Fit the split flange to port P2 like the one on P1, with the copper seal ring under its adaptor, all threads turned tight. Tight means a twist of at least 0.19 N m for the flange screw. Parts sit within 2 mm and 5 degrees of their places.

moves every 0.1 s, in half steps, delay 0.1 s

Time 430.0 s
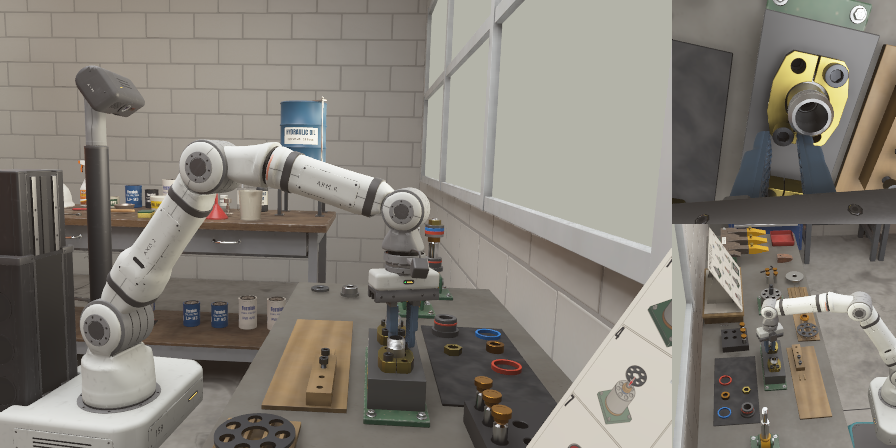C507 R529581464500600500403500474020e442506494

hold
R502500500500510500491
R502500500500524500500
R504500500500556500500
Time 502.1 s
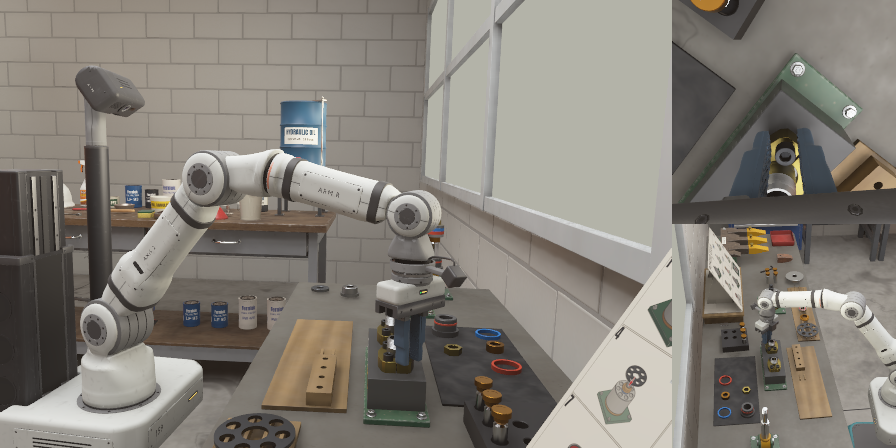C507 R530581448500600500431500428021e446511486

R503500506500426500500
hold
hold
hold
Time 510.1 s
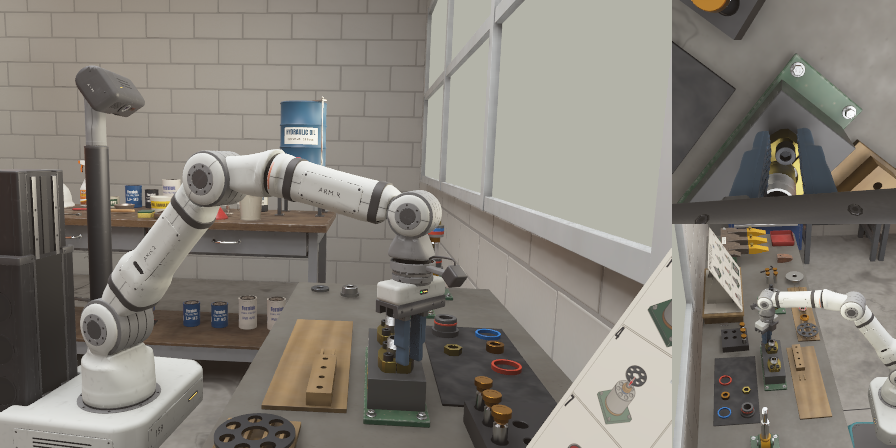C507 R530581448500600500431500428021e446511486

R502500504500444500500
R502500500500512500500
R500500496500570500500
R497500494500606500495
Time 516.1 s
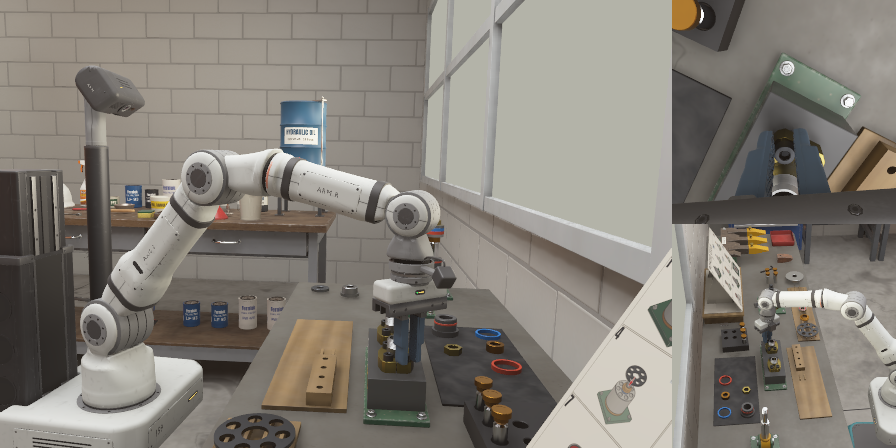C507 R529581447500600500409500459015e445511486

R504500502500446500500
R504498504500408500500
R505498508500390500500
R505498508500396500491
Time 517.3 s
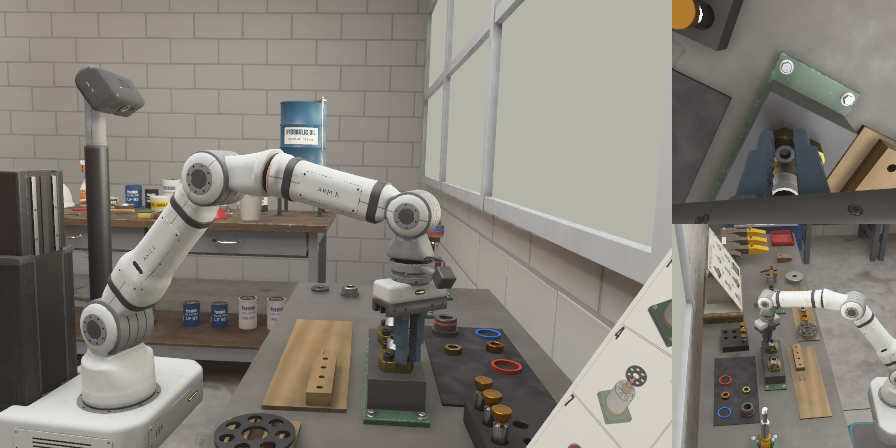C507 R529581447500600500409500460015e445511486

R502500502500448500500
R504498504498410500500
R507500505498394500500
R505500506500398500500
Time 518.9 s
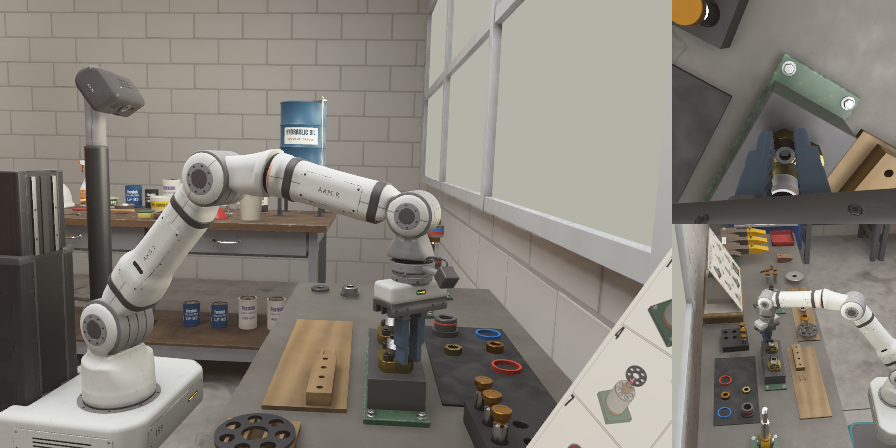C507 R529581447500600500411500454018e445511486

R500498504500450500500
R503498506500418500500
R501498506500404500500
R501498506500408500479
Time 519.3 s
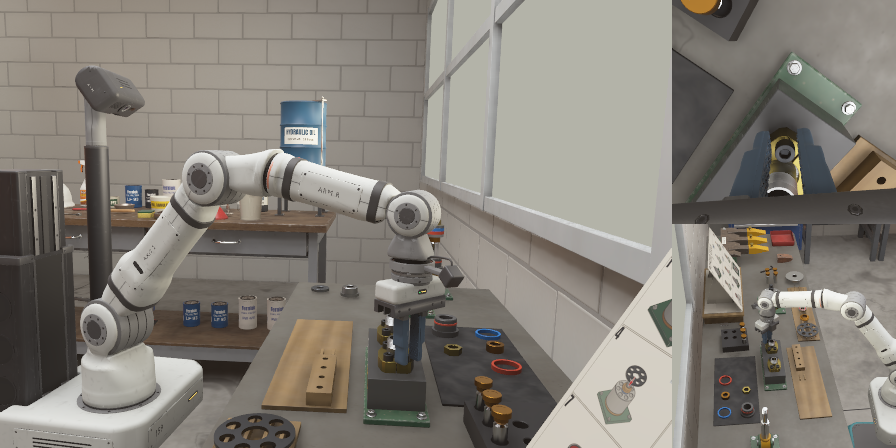C507 R530581448500600500426500433021e446511486

R500498504500442498500
R500498502500478500500
R500498500500496500500
R498498500500504500500
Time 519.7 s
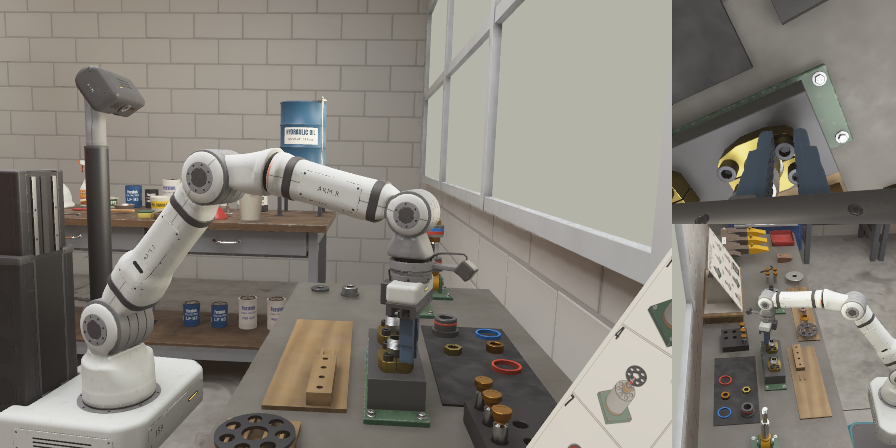C507 R530581449500600500462500408015e445511486

R498498500500528500500
R498498498500556500500
R496498498500586500500
R496498498502600500500
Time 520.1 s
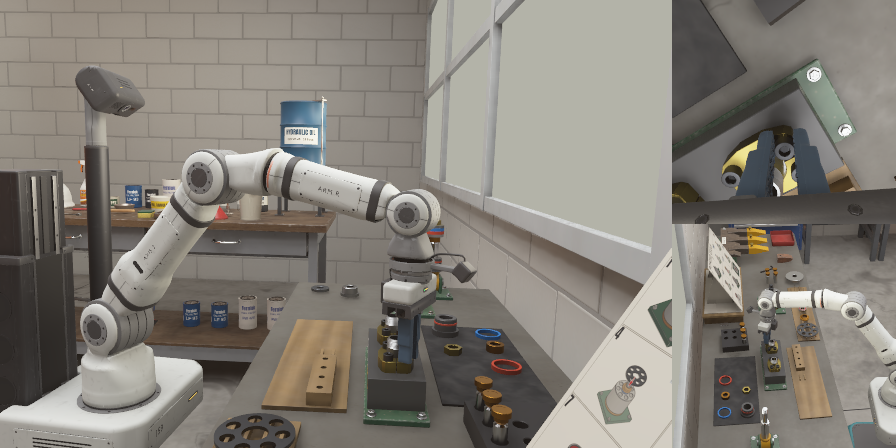C507 R530581448500600500445500417015e445511486

R498498498502570500500
R500498500500530500500
hold
hold
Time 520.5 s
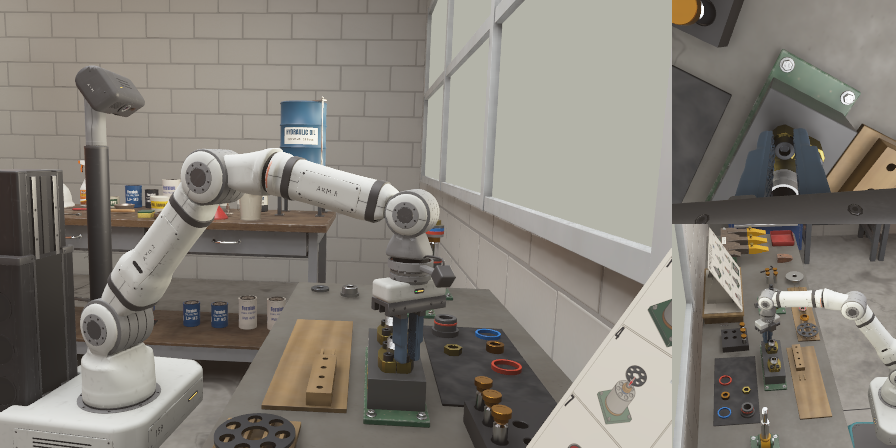C507 R529581448500600500413500452015e445510486

R500498500500500500510
R500498500500500500506
hold
hold
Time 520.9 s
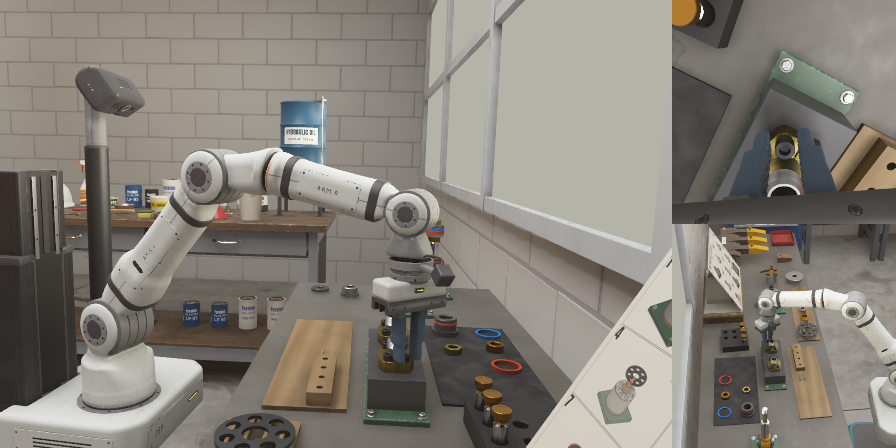C507 R529580448500600500412500452024e445510486

hold
hold
R500490500
R500474500
R498446500496498496500
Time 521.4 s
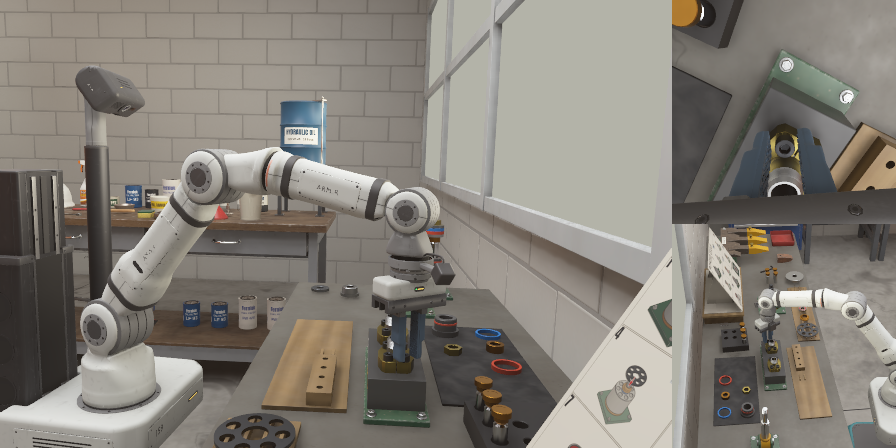C507 R529579448500600500412500452021e445510486

R494424503491494495539
R481410514483488490500
R466412524474482485500
R442434540470478479500
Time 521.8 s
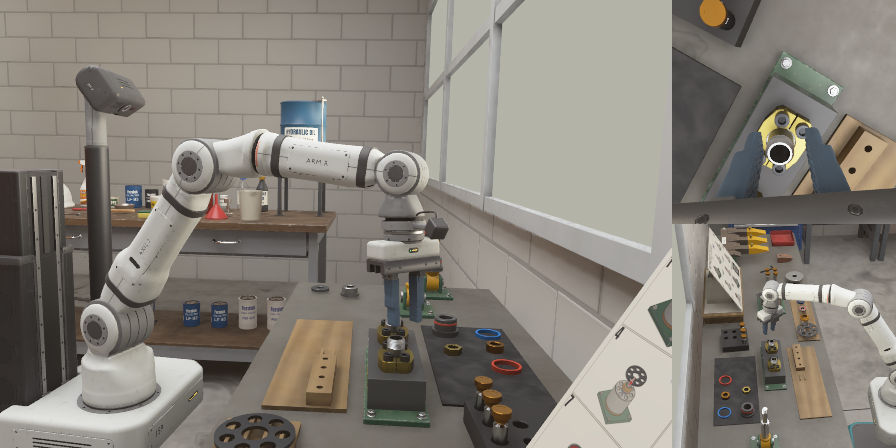C507 R527563450506599491415500447038e440506490

R429464548469478477500
R427486548474482481500
R436496541480486486500
R455500527489492491500
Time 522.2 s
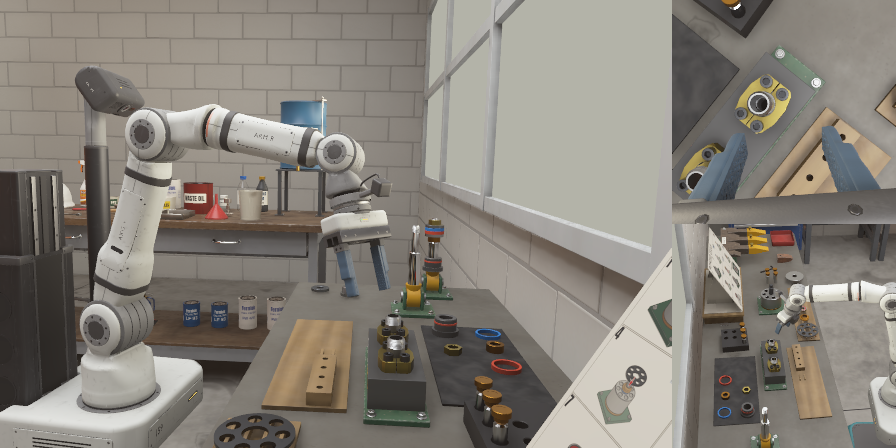C507 R513556459523593473424500435060e414492503

R470496517493496495500
R485496508498498498500
R492496503
R498500500
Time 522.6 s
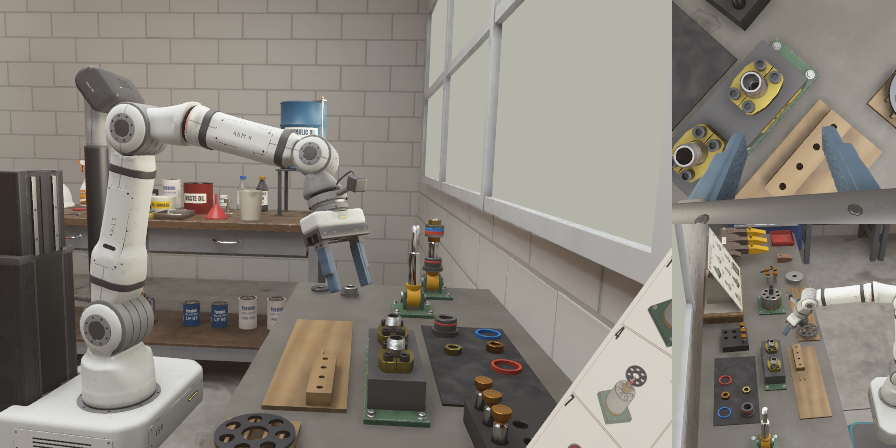C507 R507556462528591470427500432060e403489507

hold
hold
hold
hold
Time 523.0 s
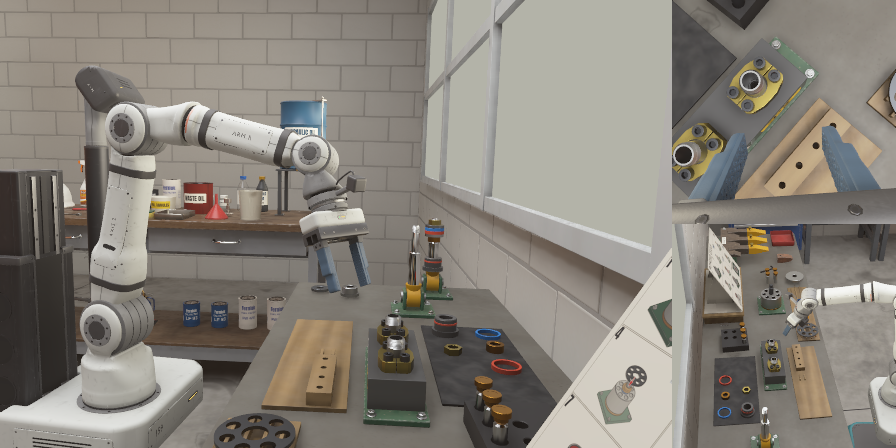C507 R507556462528591470427500432060e402489507

hold
hold
hold
hold
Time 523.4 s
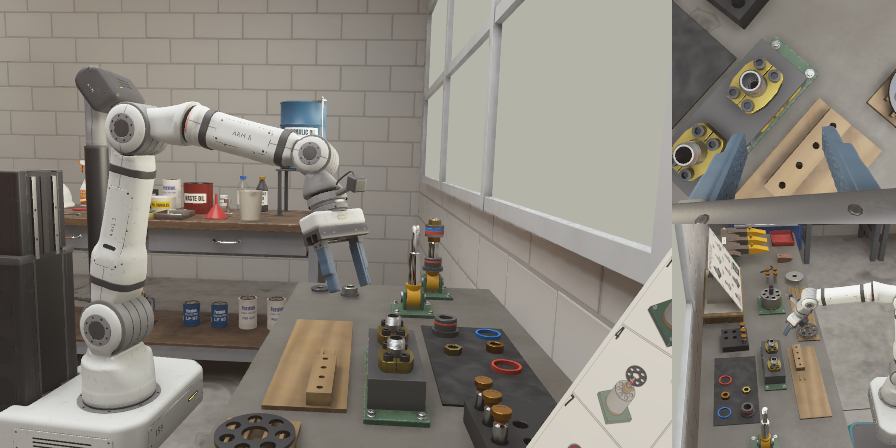C507 R507556462527591470426500432060e403489507

done
